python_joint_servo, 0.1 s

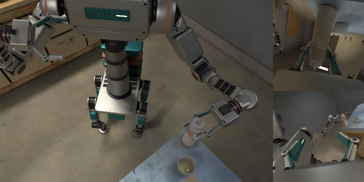R joints 48 31 -7 123 -87 96 -24, 368 -108 358, -20 97 -14, 90 12 -41, 144. L joints 17 35 24 92 -111 104 -89, 577 416 123, 53 -83 -18, 84 54 -1, 57. Torso joints 341. Camera 952 225 885, -58 -6 -81, -11 99 1
right.servo_j([0.830, 0.534, -0.114, 2.140, -1.516, 1.682, -0.418])
right.gripper.move(0.144)
left.servo_j([0.301, 0.613, 0.424, 1.610, -1.942, 1.821, -1.550])
left.gripper.move(0.057)
torso.move(0.341)

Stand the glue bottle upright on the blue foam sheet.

right.servo_j([0.830, 0.534, -0.116, 2.138, -1.516, 1.682, -0.420])
left.servo_j([0.289, 0.611, 0.420, 1.602, -1.937, 1.813, -1.571])
left.gripper.move(0.055)
